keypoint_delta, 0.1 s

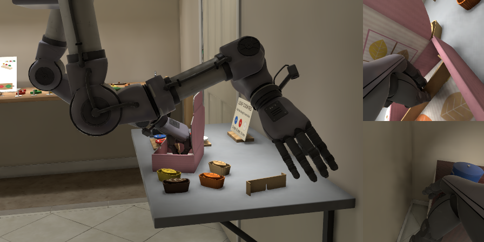R 253 257 799, 50 86 2, 6 -2 -100, 96, tips 15 -12 123, 26 105 124, 5 106 125, -16 106 122, -40 102 103. L -18 432 1428, 4 93 38, -100 2 5, 0, tips 15 -40 125, 21 -56 126, 5 -55 126, -12 -42 58, -27 -39 53. Base. Camera 1247, -1 21 98, 100 3 0

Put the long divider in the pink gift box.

R500500500 L500500500495500500504500500t500500499i500500500m500500500r500501501l500501501
